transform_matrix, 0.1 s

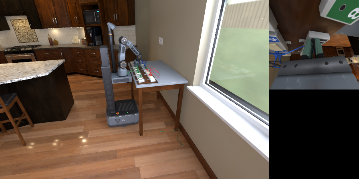R 288 169 878, -23 40 -89, -87 -49 0, 11. Base. Camera -22 -1886 1499, 12 89 -45, 99 -15 -4
matrix: 0.435 -0.871 -0.229 0.288 -0.775 -0.491 0.398 0.169 -0.459 0.005 -0.888 0.878; gripper: 0.011
base: 0.000 0.000 0.000

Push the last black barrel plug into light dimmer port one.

matrix: 0.438 -0.871 -0.224 0.287 -0.781 -0.492 0.385 0.168 -0.446 0.006 -0.895 0.879; gripper: 0.021
